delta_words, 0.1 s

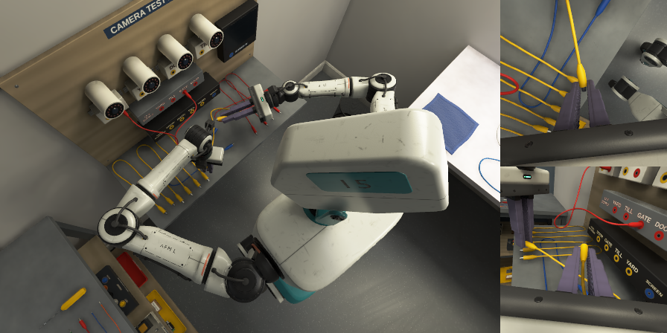R -58 890 517, -92 24 -30, -32 -5 95, 13. L -118 957 337, 0 100 0, 99 0 -13, 12. Base. Camera 1038, 4 94 34, 100 -4 0

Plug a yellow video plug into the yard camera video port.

R left 5 up 18 away 5 tipnear 3 cw 14 tipleft 1 close 13 L left 9 up 14 near 8 cw 16 close 12 B500500500
